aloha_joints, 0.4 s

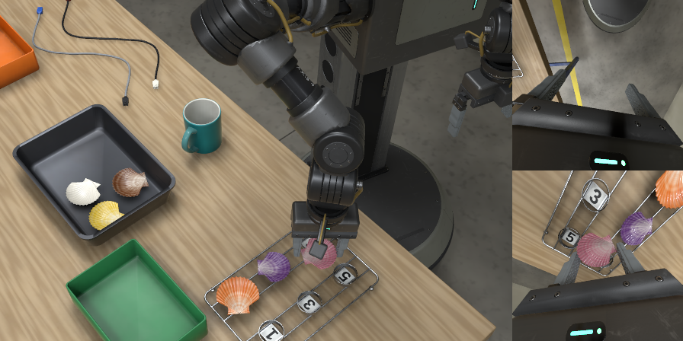R joints -42 136 18 116 -48 16 -9, 442 -433 68, -3 -3 -100, -40 -91 4, 67. L joints 133 -10 -105 104 -56 35 -151, 380 -72 194, 0 0 -100, 0 100 0, 110. Torso joints 626. Base. Camera 997 -795 1111, -57 25 -78, 41 91 -1
[2.316, -0.171, -1.839, 1.815, -0.978, 0.611, -2.639, 1.00, -0.741, 2.382, 0.313, 2.027, -0.843, 0.281, -0.164, 0.61, 0.626, 0.000, 0.000, 0.000]

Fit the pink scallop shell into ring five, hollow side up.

[2.315, -0.172, -1.839, 1.815, -0.978, 0.611, -2.638, 1.00, -0.877, 2.434, 0.492, 1.927, -0.909, 0.306, -0.125, 0.57, 0.626, 0.000, 0.000, 0.000]
